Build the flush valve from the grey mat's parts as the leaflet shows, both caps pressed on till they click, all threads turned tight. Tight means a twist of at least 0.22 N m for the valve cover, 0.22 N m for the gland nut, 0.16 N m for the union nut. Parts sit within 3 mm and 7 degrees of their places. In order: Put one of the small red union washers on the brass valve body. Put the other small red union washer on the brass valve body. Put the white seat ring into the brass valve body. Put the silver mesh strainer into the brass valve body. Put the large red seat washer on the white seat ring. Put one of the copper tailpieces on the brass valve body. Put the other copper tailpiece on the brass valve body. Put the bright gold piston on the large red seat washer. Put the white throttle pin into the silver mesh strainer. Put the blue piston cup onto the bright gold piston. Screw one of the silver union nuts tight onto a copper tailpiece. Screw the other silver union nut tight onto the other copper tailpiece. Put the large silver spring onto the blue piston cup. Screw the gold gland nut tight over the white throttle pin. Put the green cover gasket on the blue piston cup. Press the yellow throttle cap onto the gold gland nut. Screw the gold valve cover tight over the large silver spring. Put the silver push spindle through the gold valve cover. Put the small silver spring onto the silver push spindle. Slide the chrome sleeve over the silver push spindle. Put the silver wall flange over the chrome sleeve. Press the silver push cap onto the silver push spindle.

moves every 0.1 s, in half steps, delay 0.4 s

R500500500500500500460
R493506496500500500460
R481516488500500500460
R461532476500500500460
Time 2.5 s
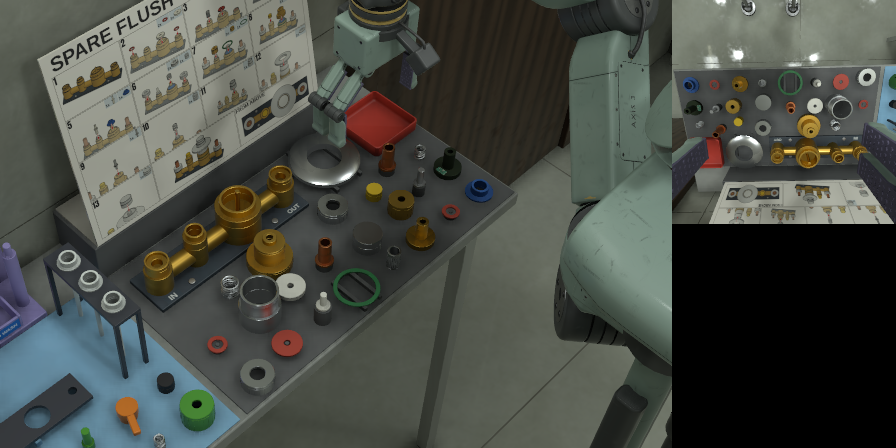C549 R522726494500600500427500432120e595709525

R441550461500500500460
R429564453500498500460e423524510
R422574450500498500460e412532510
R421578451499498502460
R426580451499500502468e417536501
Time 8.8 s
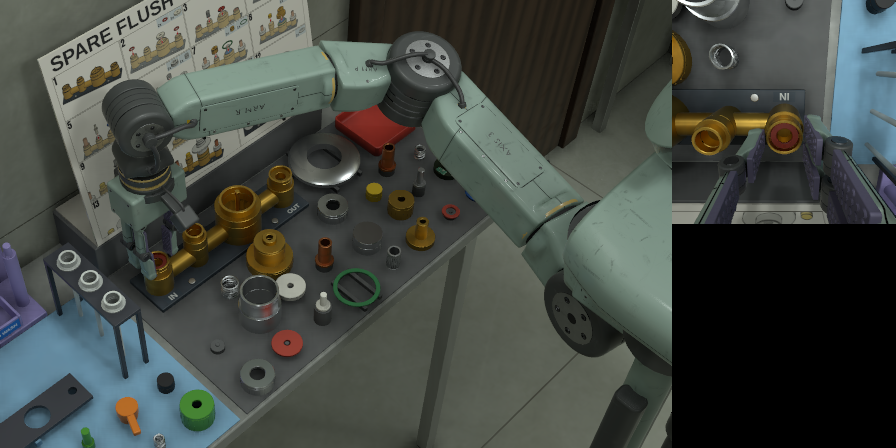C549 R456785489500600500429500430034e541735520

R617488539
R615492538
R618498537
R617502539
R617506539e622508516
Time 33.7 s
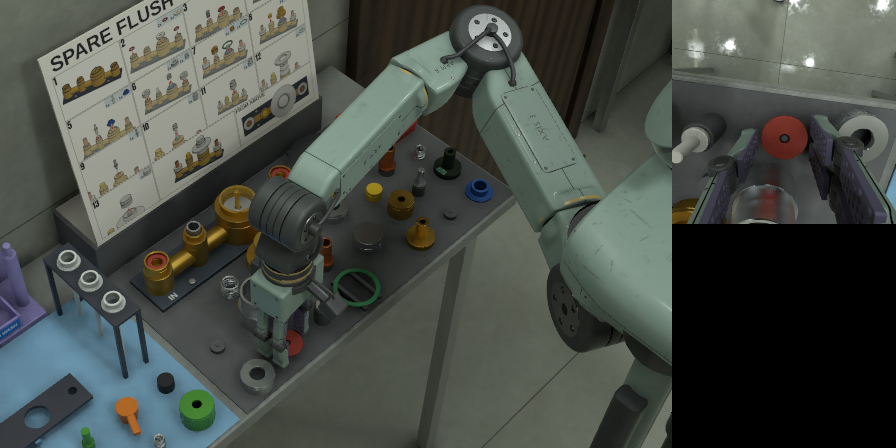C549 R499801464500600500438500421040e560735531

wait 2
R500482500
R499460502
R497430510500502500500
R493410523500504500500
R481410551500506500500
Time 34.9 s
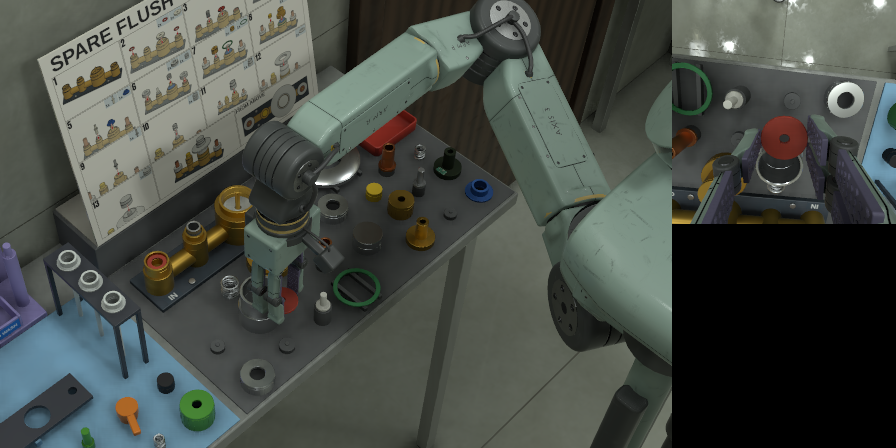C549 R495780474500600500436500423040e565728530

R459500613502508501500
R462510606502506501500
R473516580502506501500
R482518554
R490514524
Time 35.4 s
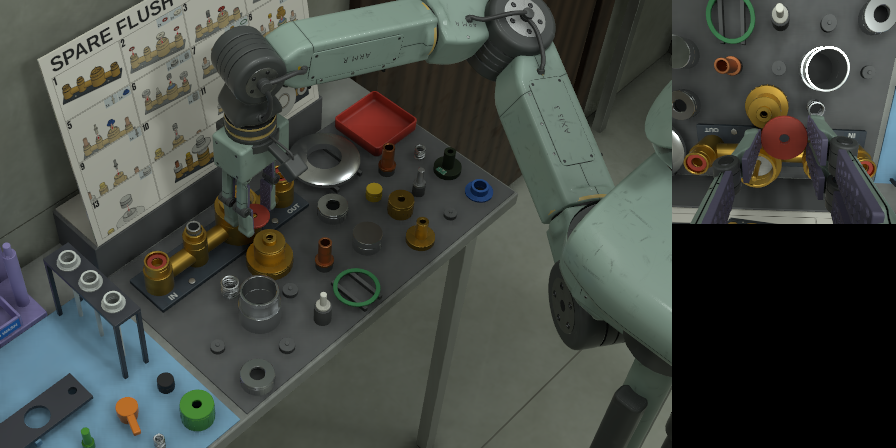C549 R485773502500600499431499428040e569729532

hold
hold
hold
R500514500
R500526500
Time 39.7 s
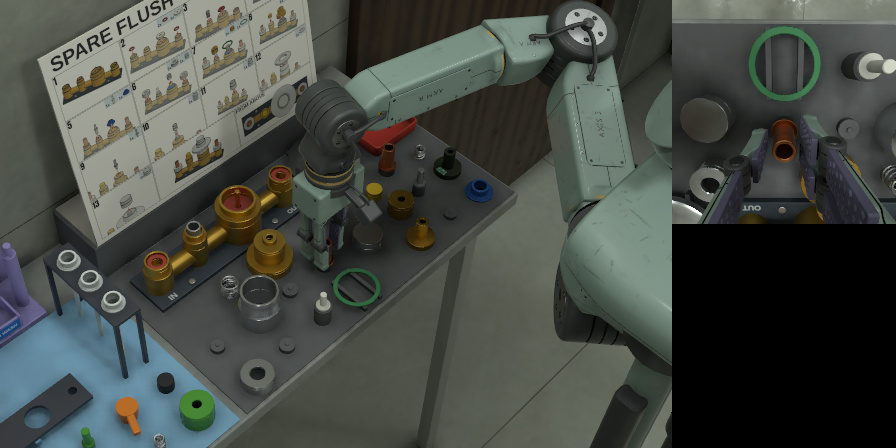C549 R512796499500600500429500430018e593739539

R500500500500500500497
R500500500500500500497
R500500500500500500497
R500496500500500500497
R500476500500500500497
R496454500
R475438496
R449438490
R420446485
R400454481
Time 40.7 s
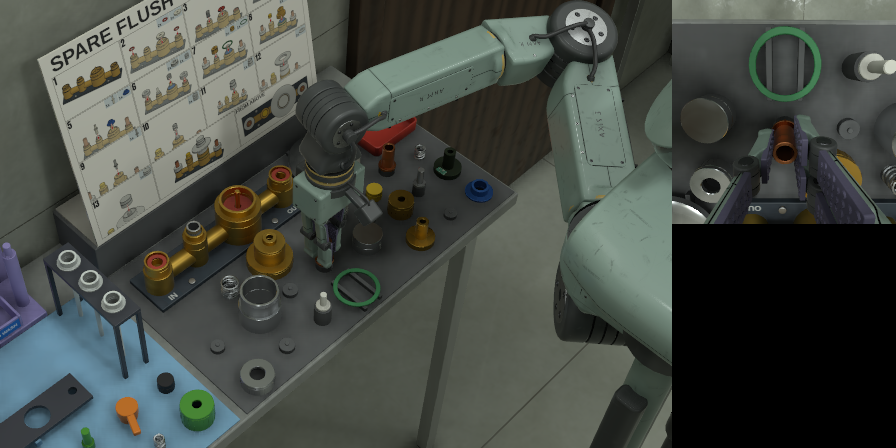C549 R511791499500600500429500430017e593737538

R387464479
R386474478
R384482477
R381486478
R386496478
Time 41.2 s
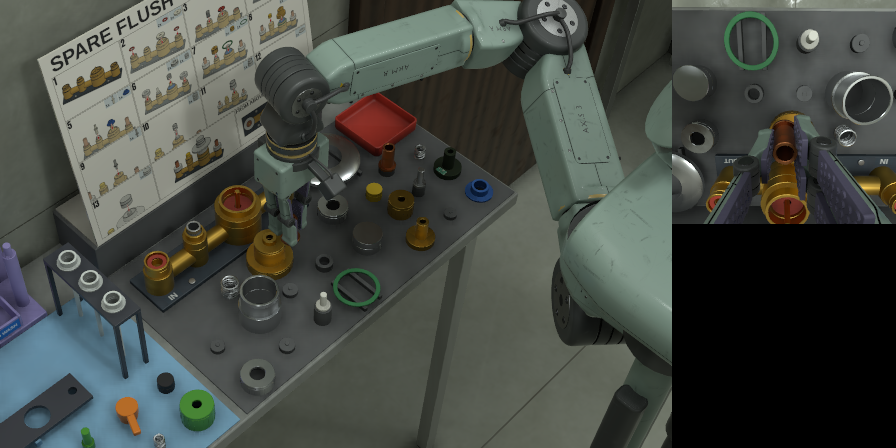C549 R494779496500600500429500430017e572730533

R394504480
R418512485
R446514491
R474510498
R491506500
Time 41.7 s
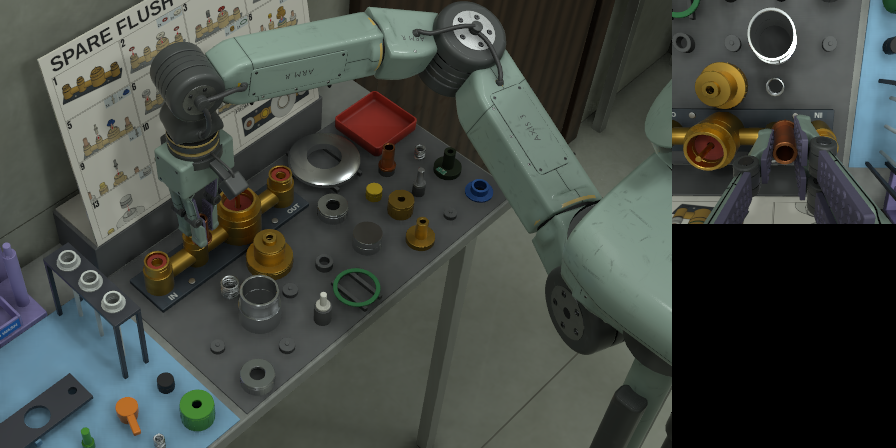C549 R465775490501600499429500430017e545730521

hold
R500500500
R500502500
R499512502
R501522503
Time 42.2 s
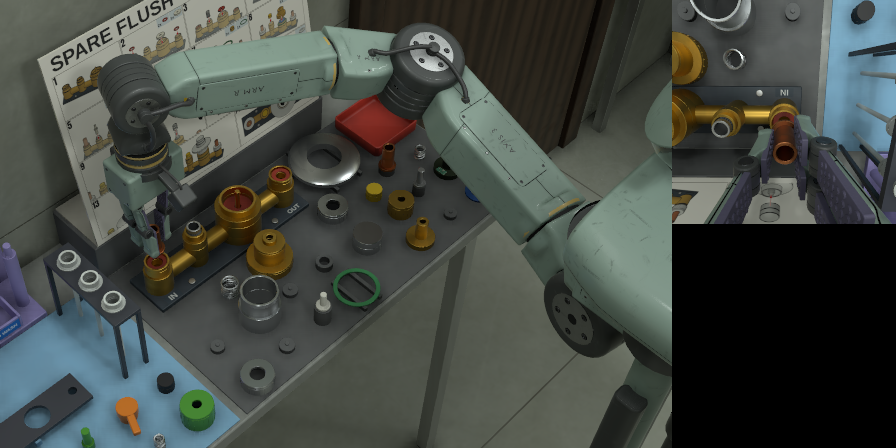C549 R455777488500600500429500430017e539731517

R499524502
R500520500
R501518498
R500516500
R500510500
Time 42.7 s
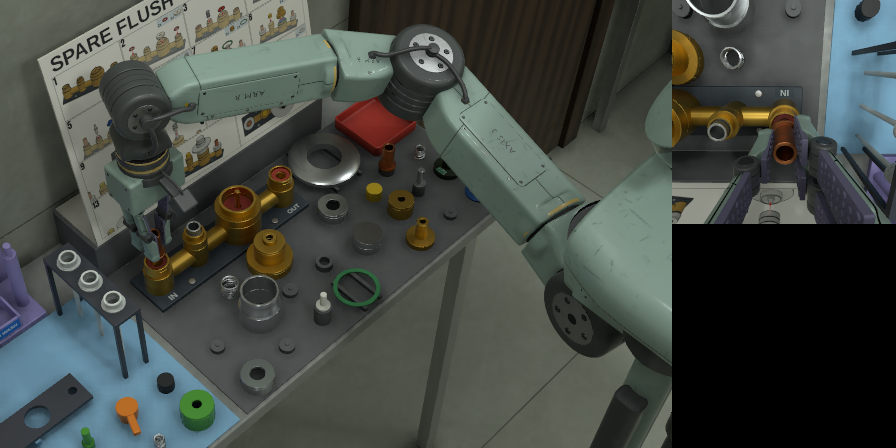C549 R455781489500600500429500430017e539733518

hold
R500500500
hold
R500500500500500500509
hold
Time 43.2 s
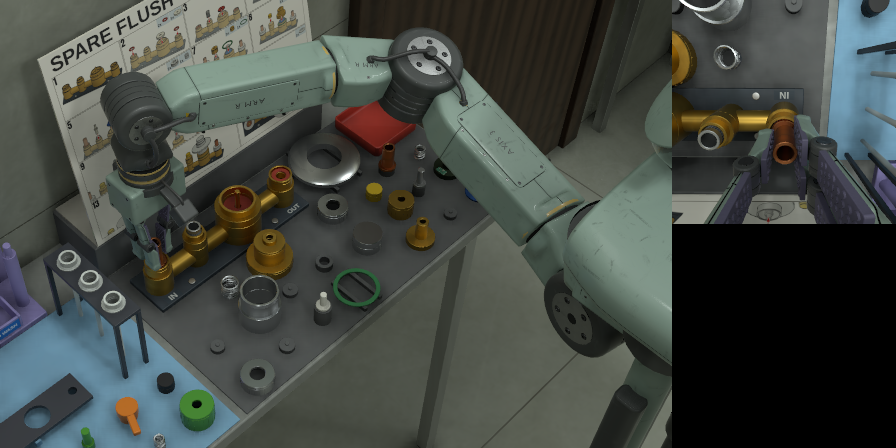C549 R455784489500600500429500430017e539735518

hold
hold
R500496500
R500482500
R503462504500500500504
R525446517
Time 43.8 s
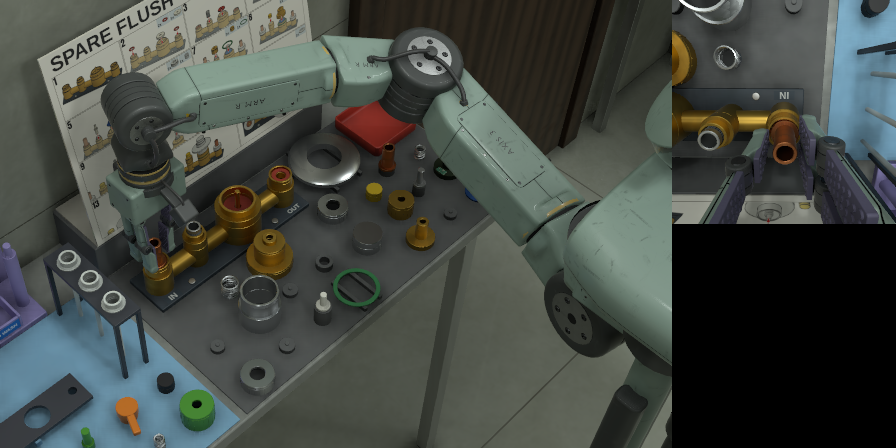C549 R455784489500600500429500430026e539735518

R552444535
R578458555
R595480566
R601498571e606494551
R604504573
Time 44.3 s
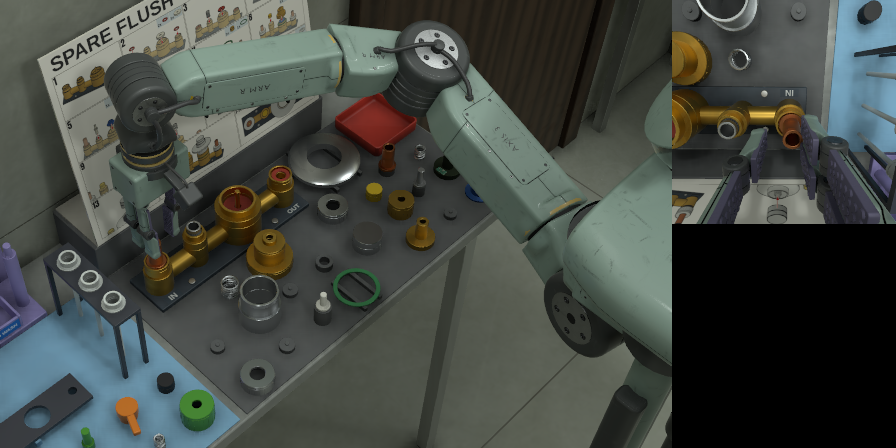C549 R460775492500600500429500430030e544730520

R606508574
R604510570
R603514572
R604516573
R604520573
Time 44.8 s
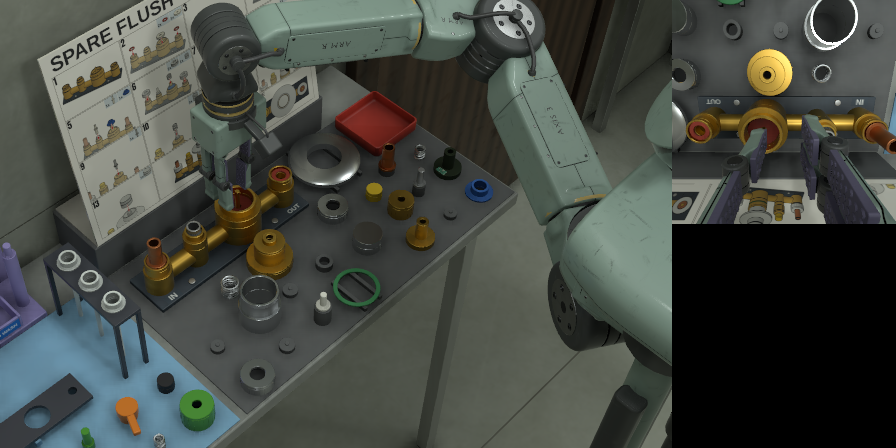C549 R485773510499600500429499430030e571729532

R603522572
R601524571
R600528568
R596534564e596526488
R588538560e589510480
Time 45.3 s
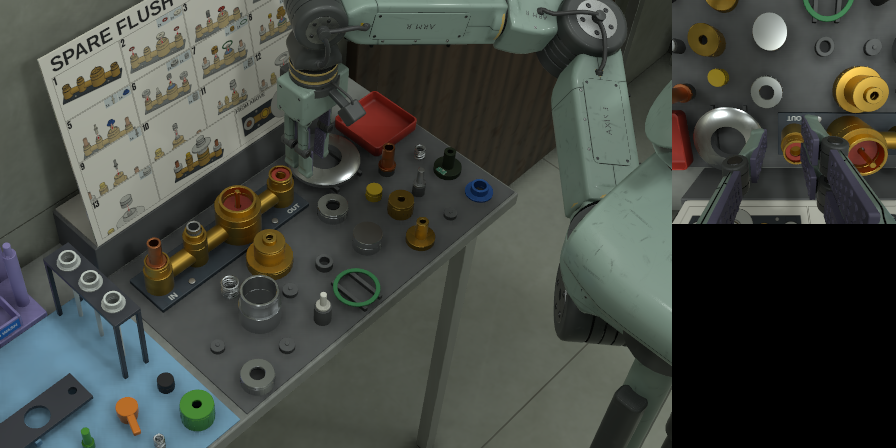C549 R511777528499600500429499430030e600735537

R563538543e564494479
R537534528e537492485
R514520512
hold
R500500500
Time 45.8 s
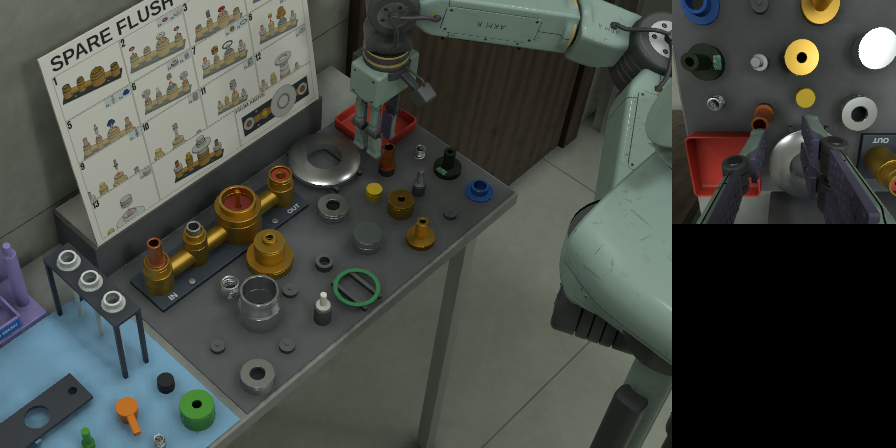C549 R534786543500600500429499430030e623739534

hold
R500504500
R500516500
R501532503
R501536503
R499534502500500500484
R500520500
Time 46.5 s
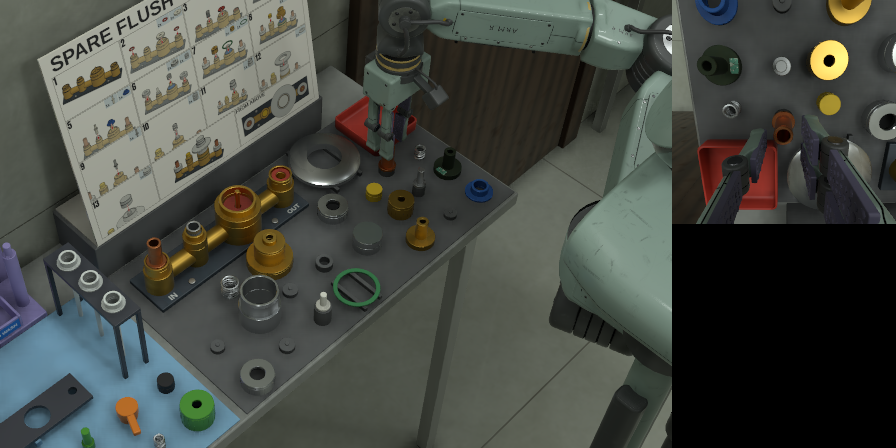C549 R536789545500600500429500430030e625740533

hold
R500502500
hold
hold
hold
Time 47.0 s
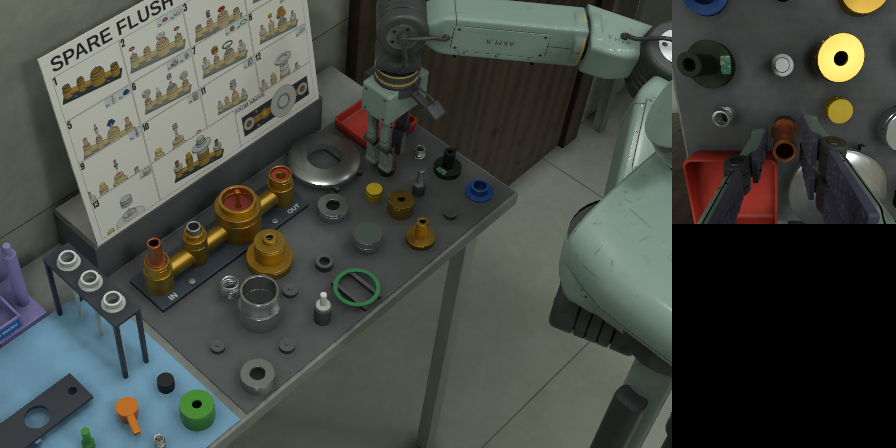C549 R536796545500600500429500430022e625743534

hold
R500478500
R496454498
R476438490
R454440481
R426444469
R409452463
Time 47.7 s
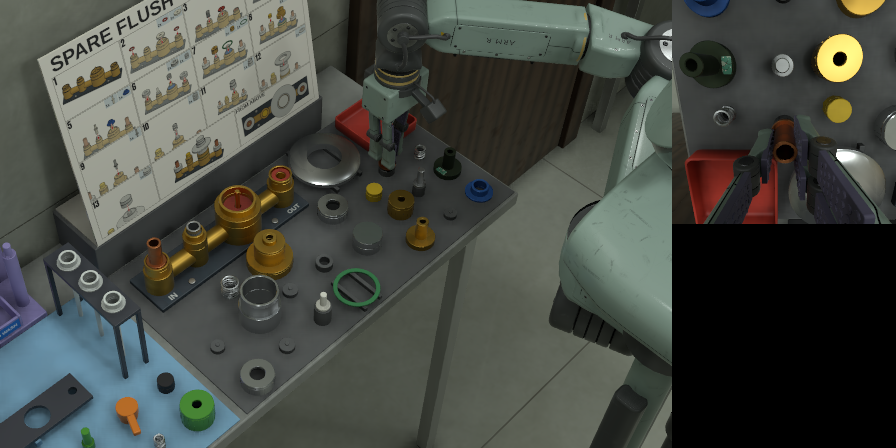C549 R535790545500600500429500430017e625741533

R397460459
R397470459
R397480459
R409492463
R431502472
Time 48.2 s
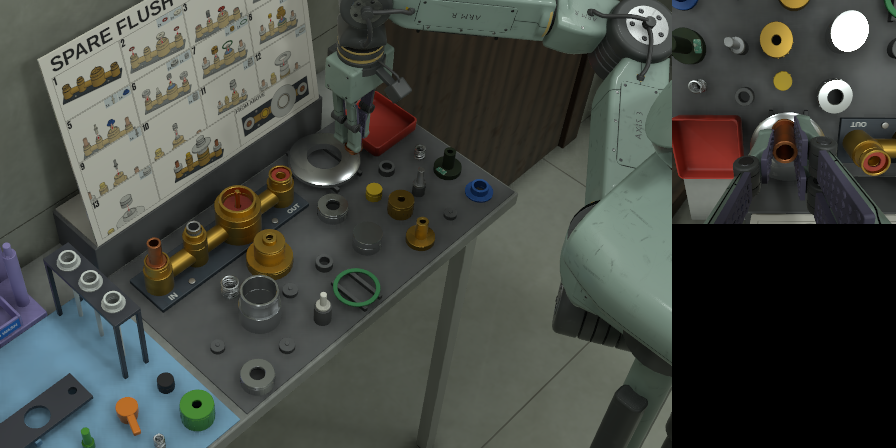C549 R517779538500600500429500430017e606733536

R454510481
R478508491
hold
R500500500
hold
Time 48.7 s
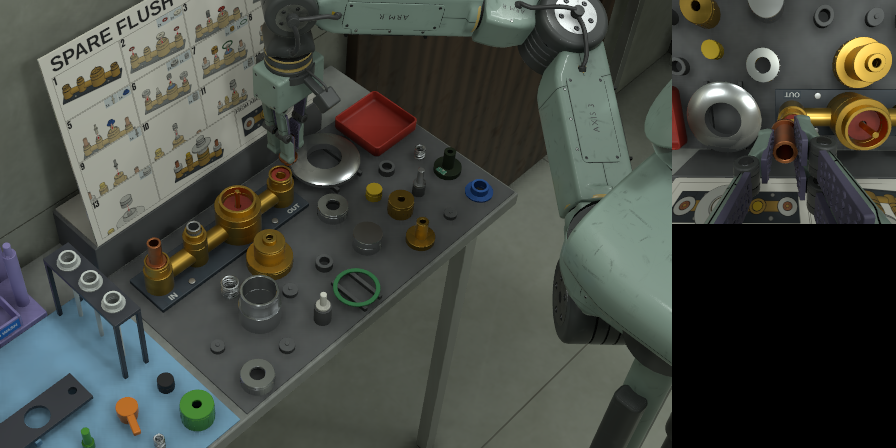C549 R497777529501600500429500430017e585730536

R502502501
R501512503
R501524503
R501526503
R500520500
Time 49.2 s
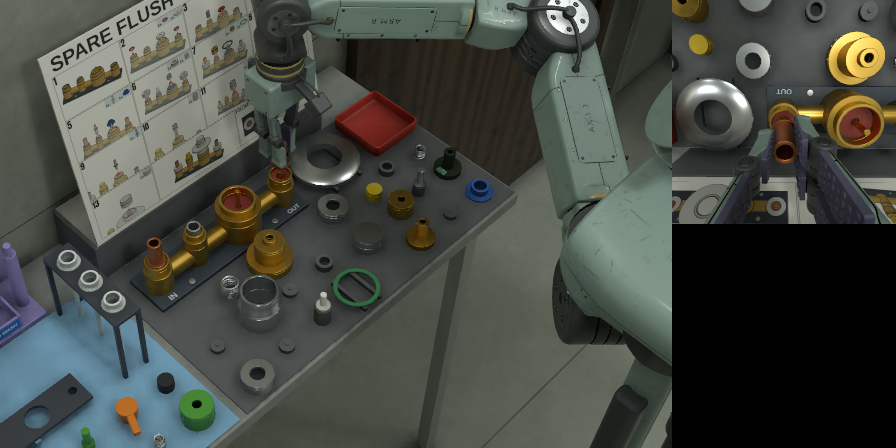C549 R496777529500600500429500430017e585731536

R501516498
R499516497
R500510500
hold
R500500500
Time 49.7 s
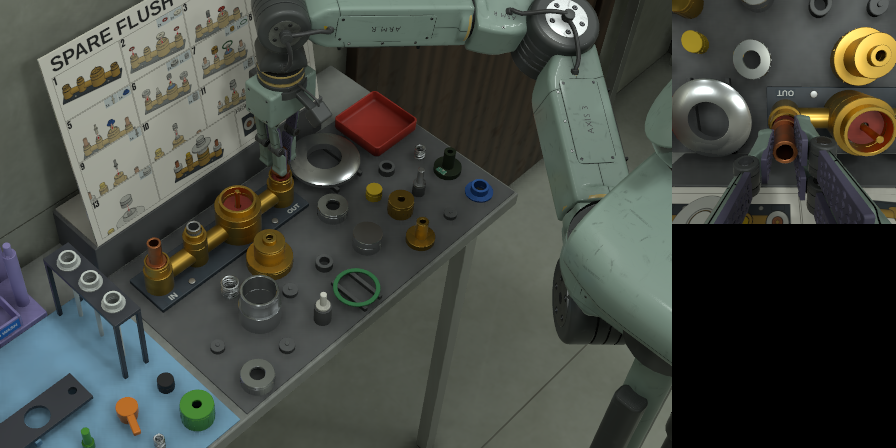C549 R496783529500600500429500430017e585733537

hold
R500500500500500500509
hold
hold
hold
R500498500
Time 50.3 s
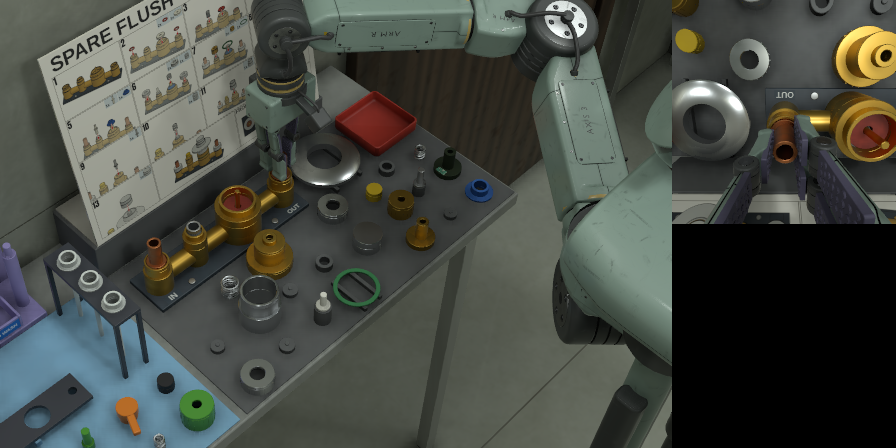C549 R496784529500600500429500430017e585734537

R500484500
R503466499500500500503e504478493
R522450491
R549446482
R580466471
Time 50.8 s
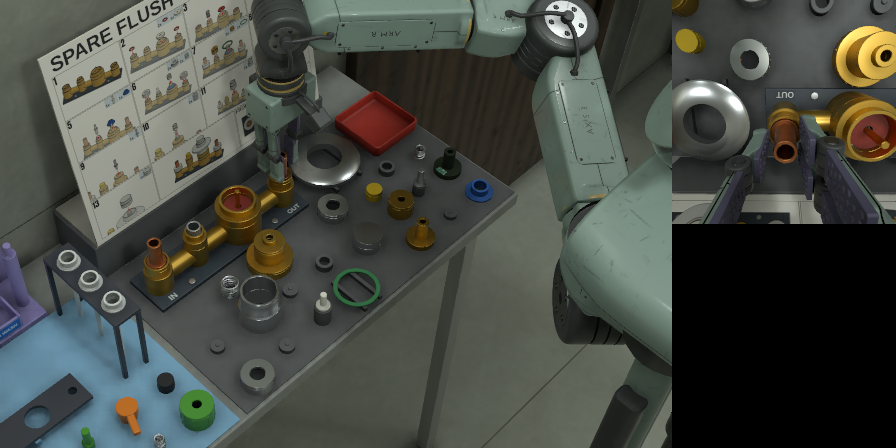C549 R496784529500600500429500430026e585733537

R600496465
R606522464
R609534461
R604540463
R604546463e601524482
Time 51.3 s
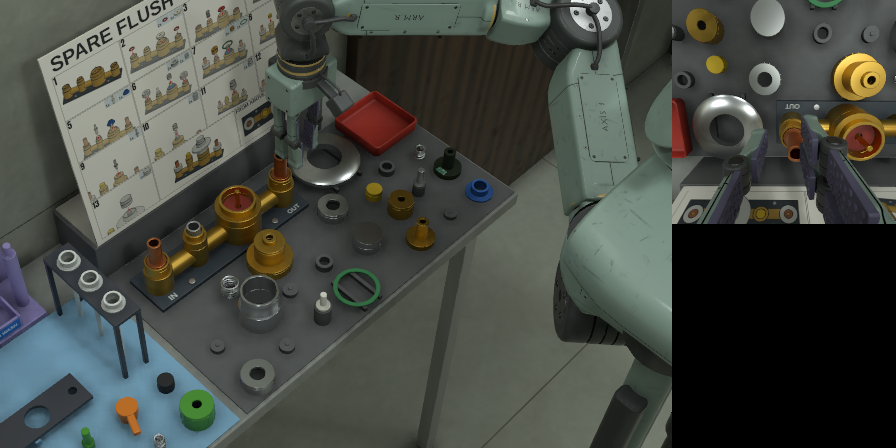C549 R510774524500600501429500430029e599728535

R595548467
R588550468
R566542475
R542530483
R520516492
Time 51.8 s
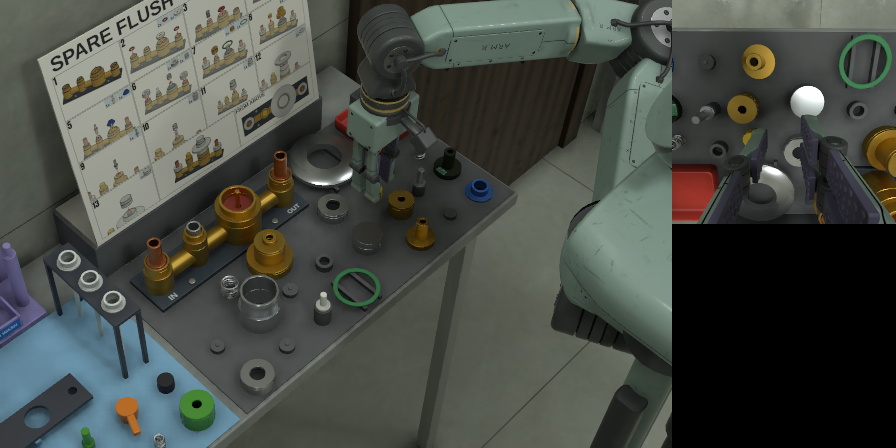C549 R534783516499600501429500430029e625734531

hold
hold
hold
R501516503
R503530504
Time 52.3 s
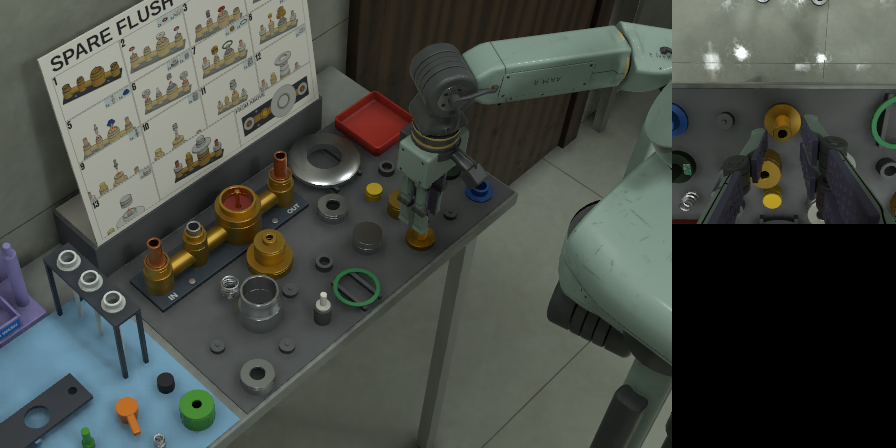C549 R546791511500600500429500430029e635739528

R502534501
R500528500500500500485
R500518500
R500510500
hold
